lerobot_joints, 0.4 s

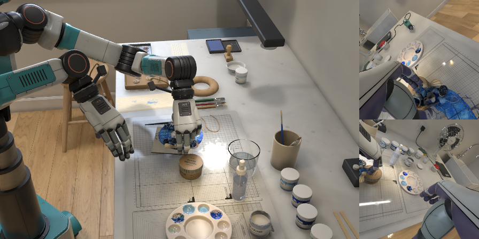R joints 110 16 -97 103 -116 83 -90, 550 65 184, 0 0 -100, 100 0 0, 93, tips 15 -10 122, 21 103 119, 4 105 123, -13 105 119, -28 101 98. L joints 56 43 -29 88 67 -83 -20, 616 263 86, -4 7 -100, -73 68 8, 50, tips 15 -14 122, 23 -79 123, 6 -79 123, -8 -28 65, -17 -31 57. Torso joints 286. Camera 1208 -485 885, -50 63 -60, 78 62 0
{"right_j1.pos": 110.4, "right_j2.pos": 16.2, "right_j3.pos": -96.5, "right_j4.pos": 103.3, "right_j5.pos": -116.1, "right_j6.pos": 83.0, "right_j7.pos": -90.0, "right_grip.pos": 100, "right_thumb_x.pos": 14.8, "right_thumb_y.pos": -9.7, "right_thumb_z.pos": 122.0, "right_index_x.pos": 21.3, "right_index_y.pos": 103.4, "right_index_z.pos": 119.1, "right_middle_x.pos": 3.9, "right_middle_y.pos": 105.1, "right_middle_z.pos": 122.9, "right_ring_x.pos": -12.6, "right_ring_y.pos": 105.4, "right_ring_z.pos": 119.5, "right_little_x.pos": -28.4, "right_little_y.pos": 101.5, "right_little_z.pos": 98.4, "left_j1.pos": 55.6, "left_j2.pos": 42.7, "left_j3.pos": -29.4, "left_j4.pos": 88.1, "left_j5.pos": 66.8, "left_j6.pos": -83.0, "left_j7.pos": -20.4, "left_grip.pos": 53, "left_thumb_x.pos": 15.3, "left_thumb_y.pos": -14.4, "left_thumb_z.pos": 121.9, "left_index_x.pos": 23.1, "left_index_y.pos": -78.6, "left_index_z.pos": 122.6, "left_middle_x.pos": 6.5, "left_middle_y.pos": -79.4, "left_middle_z.pos": 123.0, "left_ring_x.pos": -7.8, "left_ring_y.pos": -28.4, "left_ring_z.pos": 65.1, "left_little_x.pos": -17.1, "left_little_y.pos": -30.6, "left_little_z.pos": 57.3, "t1.pos": 286.3}

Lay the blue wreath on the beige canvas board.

{"right_j1.pos": 110.4, "right_j2.pos": 16.2, "right_j3.pos": -96.5, "right_j4.pos": 103.3, "right_j5.pos": -116.1, "right_j6.pos": 83.0, "right_j7.pos": -90.0, "right_grip.pos": 100, "right_thumb_x.pos": 14.8, "right_thumb_y.pos": -9.7, "right_thumb_z.pos": 122.0, "right_index_x.pos": 21.3, "right_index_y.pos": 103.4, "right_index_z.pos": 119.1, "right_middle_x.pos": 3.9, "right_middle_y.pos": 105.1, "right_middle_z.pos": 122.9, "right_ring_x.pos": -12.6, "right_ring_y.pos": 105.3, "right_ring_z.pos": 119.5, "right_little_x.pos": -28.4, "right_little_y.pos": 101.5, "right_little_z.pos": 98.4, "left_j1.pos": 45.2, "left_j2.pos": 50.3, "left_j3.pos": -25.5, "left_j4.pos": 96.2, "left_j5.pos": 71.0, "left_j6.pos": -80.0, "left_j7.pos": -23.0, "left_grip.pos": 38, "left_thumb_x.pos": 15.5, "left_thumb_y.pos": -24.7, "left_thumb_z.pos": 120.4, "left_index_x.pos": 23.6, "left_index_y.pos": -75.0, "left_index_z.pos": 122.3, "left_middle_x.pos": 6.2, "left_middle_y.pos": -70.1, "left_middle_z.pos": 121.2, "left_ring_x.pos": -7.9, "left_ring_y.pos": -28.4, "left_ring_z.pos": 63.8, "left_little_x.pos": -15.7, "left_little_y.pos": -29.9, "left_little_z.pos": 58.9, "t1.pos": 286.3}
